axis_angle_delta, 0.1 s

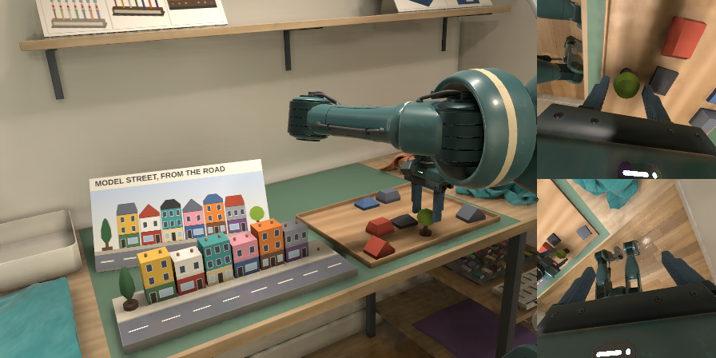R 347 -262 1098, 1 12 -99, -12 -99 -12, 110. L 354 115 843, 0 0 -100, 96 28 0, 55. Base. Camera -556 619 1290, 94 -13 -32, -16 -98 -7

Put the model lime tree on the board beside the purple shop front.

right position: 0.0 0.0 0.0
left position: 0.0 0.0 -1.3; rotation: -0.44 -0.88 -0.19 0.1
base: 0.0 0.0 0.0
